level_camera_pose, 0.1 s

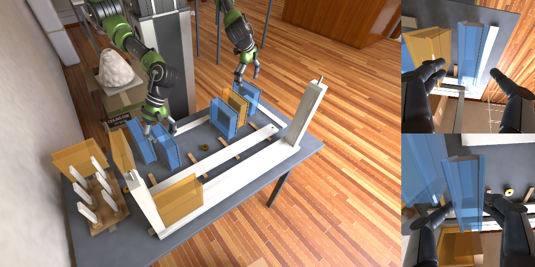R -160 570 504, 10 99 -9, 82 -3 57, 44, tips 0 -31 145, 12 31 146, -12 30 146. L 200 533 812, 6 99 -13, 81 3 58, 82, tips 0 50 145, 12 -49 146, -12 -49 147. Base. Camera 706, -2 74 67, 100 3 0
R460643376510599491582497557044t500500500i500500500m500500500 L550633453506599487581503558082t500500500i500500500m500500500 B500500500

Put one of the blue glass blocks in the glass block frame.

R460643376510599491582497557029t500523493i500481495m500481495
